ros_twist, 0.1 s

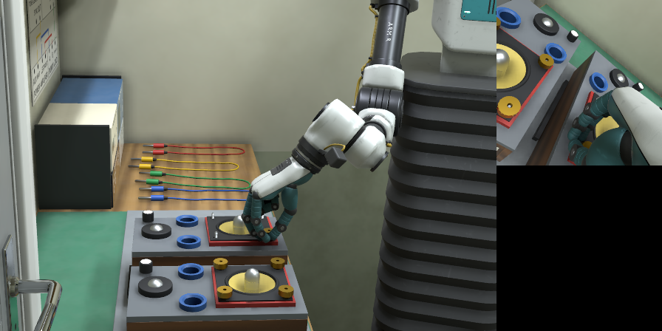R 541 -329 135, 2 1 -100, 32 -95 0, 1, tips 17 45 120, 22 57 123, 9 65 125, -10 41 57, -22 41 51. Base. Camera 1743 -97 697, -92 -21 -34, -24 97 4

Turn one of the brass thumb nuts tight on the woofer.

twist: {linear: {x: -0.006, y: -0.005, z: -0.007}, angular: {x: 0.07, y: -0.01, z: -1.99}}
gripper: {position: 0.000}
thumb: {thumb_x: 0.000, thumb_y: 0.000, thumb_z: 0.000}
index: {index_x: 0.000, index_y: 0.000, index_z: 0.000}
middle: {middle_x: 0.000, middle_y: 0.000, middle_z: 0.000}
ring: {ring_x: 0.000, ring_y: 0.000, ring_z: 0.000}
little: {little_x: 0.000, little_y: 0.000, little_z: 0.000}
cmd_vel: {linear: {x: 0.000, y: -0.002}, angular: {z: -0.01}}
